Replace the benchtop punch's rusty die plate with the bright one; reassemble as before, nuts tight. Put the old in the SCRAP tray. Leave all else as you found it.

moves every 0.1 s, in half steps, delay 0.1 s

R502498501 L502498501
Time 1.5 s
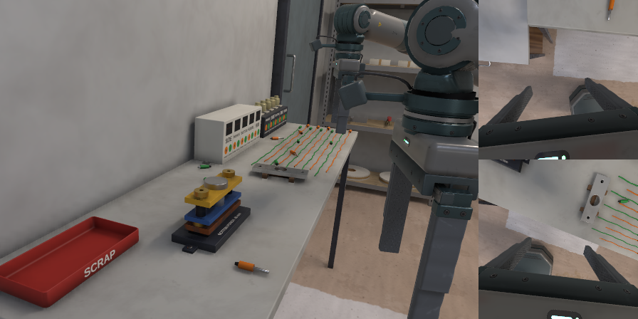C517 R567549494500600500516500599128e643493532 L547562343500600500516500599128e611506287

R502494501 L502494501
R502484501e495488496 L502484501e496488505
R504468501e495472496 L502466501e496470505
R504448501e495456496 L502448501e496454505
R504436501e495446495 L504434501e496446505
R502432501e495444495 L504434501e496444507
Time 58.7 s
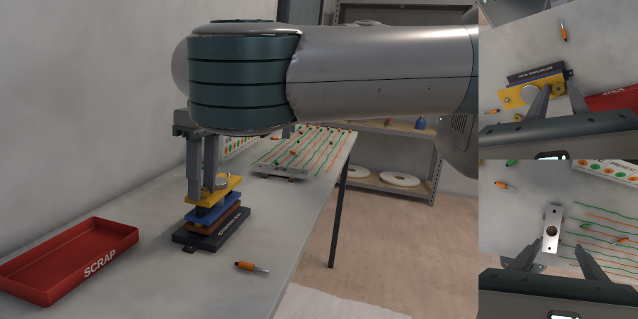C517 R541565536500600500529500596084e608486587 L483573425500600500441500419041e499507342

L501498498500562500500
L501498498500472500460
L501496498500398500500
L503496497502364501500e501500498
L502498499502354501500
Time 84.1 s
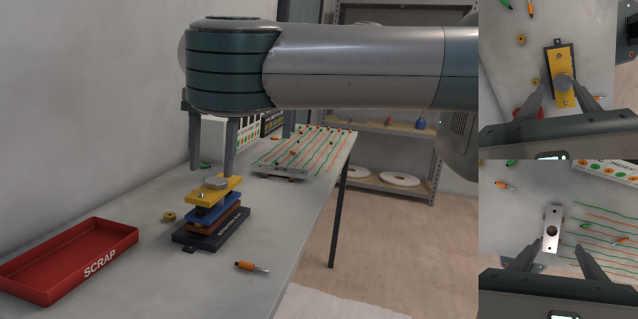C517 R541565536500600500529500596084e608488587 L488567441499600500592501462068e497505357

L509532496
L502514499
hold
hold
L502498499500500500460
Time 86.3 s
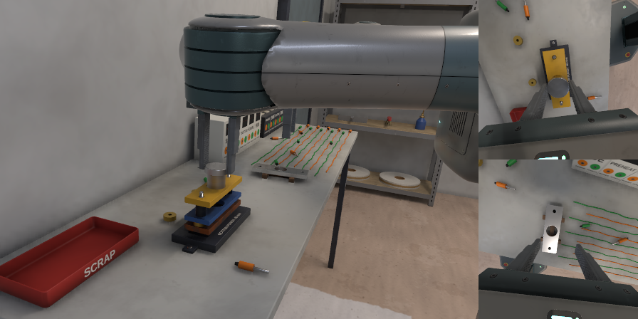C517 R541565536500600500529500596084e608488587 L490563441500600500592500462051e497504357

L557440528e498466531
L585460544e498474547
L611480557e498482562
L622490562
L627494566
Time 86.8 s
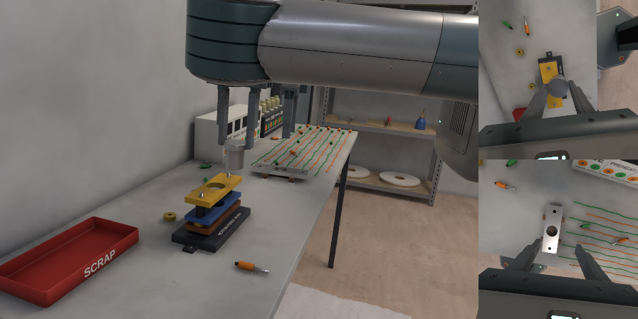C517 R541565536500600500529500596084e608488587 L502552447499600500593500462051e496496364

L628498564
L622510562
L613528556
L587560545
L559590528
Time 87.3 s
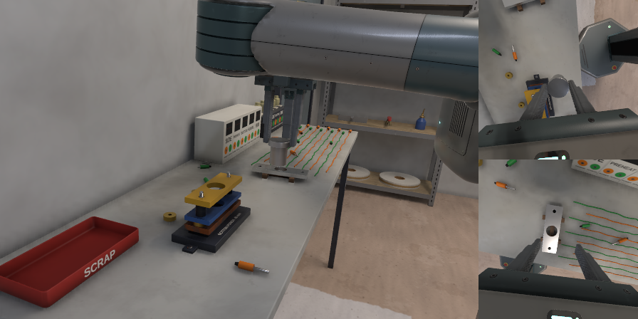C517 R541565536500600500529500596084e608488587 L527554461499600499593500462051e497496382

L530610512
L514616502
L507606498
L505590497
L502566499
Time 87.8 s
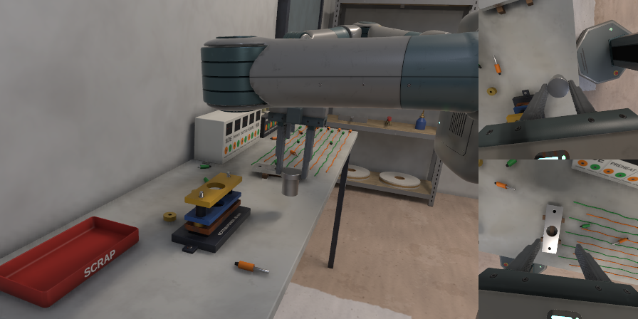C517 R541565536500600500529500596084e608488587 L534576465500600500593500462051e499511388

L502544499
L502522499
L501506496
L501498496
hold
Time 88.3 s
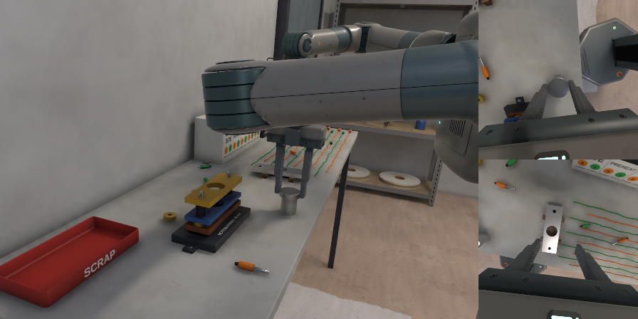C517 R541565536500600500529500596084e608488587 L535586465500600500592500462051e499518388

hold
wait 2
L501500496500500500517
hold
hold
L502500499
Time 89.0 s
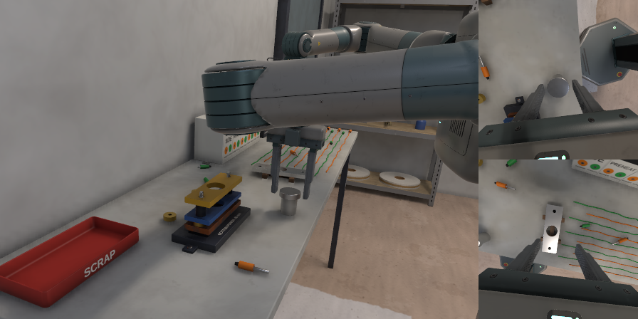C517 R541565536500600500529500596084e608488587 L534586464500600500592500462068e499518388

L502486499
L502464499
L497434497e494456498
L491406494e491432494
L473396484e488428474
L449404467
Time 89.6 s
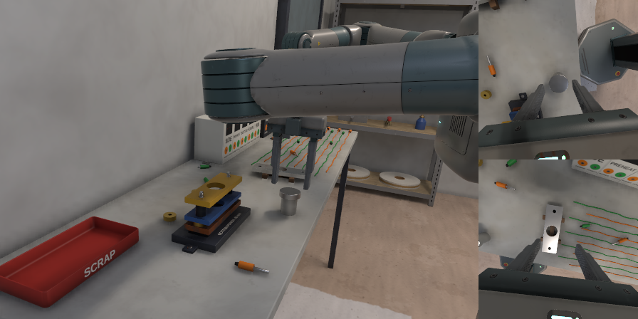C517 R541565536500600500529500596084e608487587 L534578464500600500592500462068e499512388

L420428451500500500503
L396460440
L384482433
L378494429
L378498429
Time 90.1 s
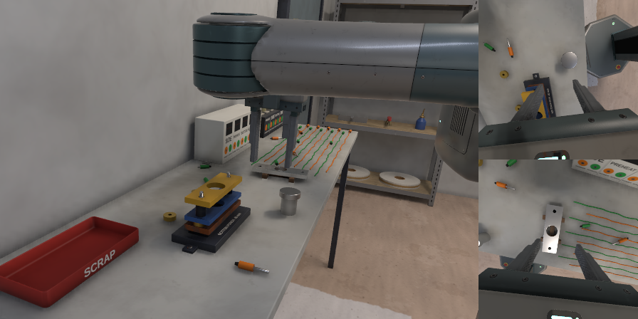C517 R541565536500600500529500596084e608487587 L517564456500600500592500462071e496503374

L378502429
L391514437
L412536449
L443554466
L472562482
